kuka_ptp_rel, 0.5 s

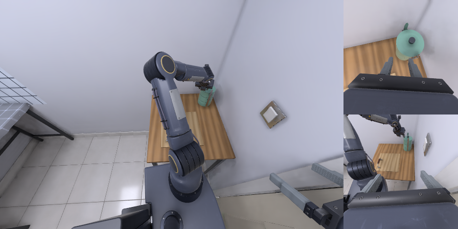R joints -38 1 -1 110 34 52 109, 297 75 463, 0 81 -59, 100 2 2, 110. L joints -70 -28 -109 97 106 -38 54, 321 683 228, 30 47 -83, 89 -46 6, 43. Torso joints 569. Base. Head 80 53. Camera -17 75 775, 10 60 -80, 99 -17 0

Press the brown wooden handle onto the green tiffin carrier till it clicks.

R: PTP_REL {A1 -0.02, A2 0.06, A3 0.02, A4 0.00, A5 0.00, A6 -0.07, A7 0.01}
L: PTP_REL {A1 28.32, A2 13.61, A3 7.11, A4 21.68, A5 2.18, A6 23.16, A7 8.74}
